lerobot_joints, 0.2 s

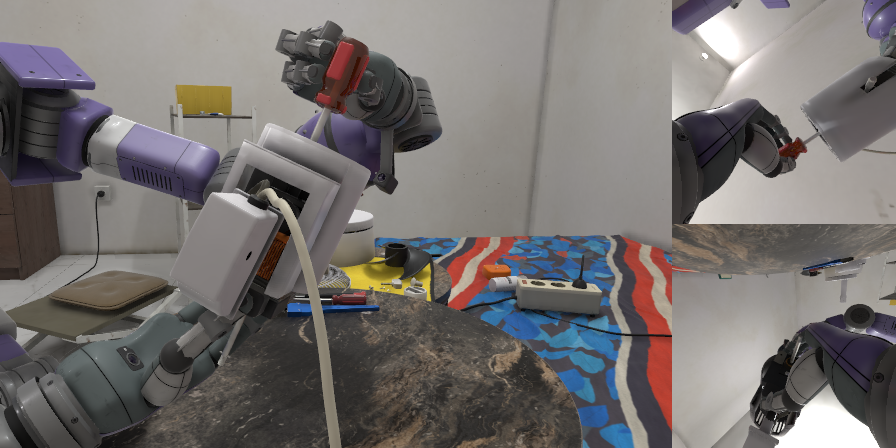R joints 83 1 -26 68 -53 53 -48, 702 108 241, 55 46 70, -41 88 -26, 76, tips 22 4 124, 21 95 125, 4 95 125, -13 93 121. L joints 110 35 -22 61 -41 76 40, 732 173 403, 71 -71 4, 67 65 -36, 19, tips 15 -29 124, 23 -64 125, 6 -63 124, -10 -43 55. Torso joints 52. Camera 960 -124 375, -60 77 -23, 79 62 2
{"right_j1.pos": 83.0, "right_j2.pos": 0.8, "right_j3.pos": -25.6, "right_j4.pos": 68.1, "right_j5.pos": -52.8, "right_j6.pos": 52.9, "right_j7.pos": -47.8, "right_grip.pos": 79, "right_thumb_x.pos": 21.9, "right_thumb_y.pos": 4.3, "right_thumb_z.pos": 124.4, "right_index_x.pos": 20.7, "right_index_y.pos": 95.2, "right_index_z.pos": 125.5, "right_middle_x.pos": 4.0, "right_middle_y.pos": 94.5, "right_middle_z.pos": 125.2, "right_ring_x.pos": -13.2, "right_ring_y.pos": 93.4, "right_ring_z.pos": 121.4, "left_j1.pos": 110.1, "left_j2.pos": 34.9, "left_j3.pos": -22.1, "left_j4.pos": 61.2, "left_j5.pos": -40.6, "left_j6.pos": 75.5, "left_j7.pos": 40.5, "left_grip.pos": 20, "left_thumb_x.pos": 15.1, "left_thumb_y.pos": -29.5, "left_thumb_z.pos": 124.3, "left_index_x.pos": 23.3, "left_index_y.pos": -63.8, "left_index_z.pos": 125.3, "left_middle_x.pos": 5.8, "left_middle_y.pos": -63.4, "left_middle_z.pos": 124.3, "left_ring_x.pos": -10.1, "left_ring_y.pos": -43.1, "left_ring_z.pos": 55.3, "t1.pos": 51.5}

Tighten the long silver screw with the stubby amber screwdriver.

{"right_j1.pos": 83.1, "right_j2.pos": 0.8, "right_j3.pos": -25.7, "right_j4.pos": 68.3, "right_j5.pos": -52.8, "right_j6.pos": 52.8, "right_j7.pos": -47.7, "right_grip.pos": 63, "right_thumb_x.pos": 19.8, "right_thumb_y.pos": 63.3, "right_thumb_z.pos": 106.4, "right_index_x.pos": 20.6, "right_index_y.pos": 56.7, "right_index_z.pos": 122.4, "right_middle_x.pos": 5.0, "right_middle_y.pos": 74.4, "right_middle_z.pos": 123.1, "right_ring_x.pos": -12.3, "right_ring_y.pos": 83.4, "right_ring_z.pos": 121.6, "left_j1.pos": 106.6, "left_j2.pos": 41.9, "left_j3.pos": -25.2, "left_j4.pos": 77.5, "left_j5.pos": -47.2, "left_j6.pos": 57.9, "left_j7.pos": 52.2, "left_grip.pos": 4, "left_thumb_x.pos": 17.6, "left_thumb_y.pos": -45.2, "left_thumb_z.pos": 119.9, "left_index_x.pos": 22.2, "left_index_y.pos": -55.3, "left_index_z.pos": 122.8, "left_middle_x.pos": 5.5, "left_middle_y.pos": -57.4, "left_middle_z.pos": 121.9, "left_ring_x.pos": -10.1, "left_ring_y.pos": -43.1, "left_ring_z.pos": 55.2, "t1.pos": 51.6}
